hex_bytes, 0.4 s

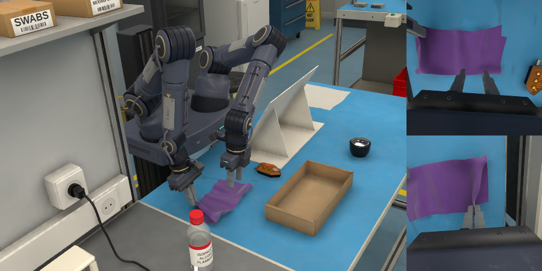R -104 843 1138, 19 98 -8, -60 5 -80, 3. L 39 808 1190, -8 100 6, 62 1 78, 37. Base. Camera 880, -4 47 88, 100 8 0

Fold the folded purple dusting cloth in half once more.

800800800800800800FFFA3091E8AC7F272A811AA0800800800
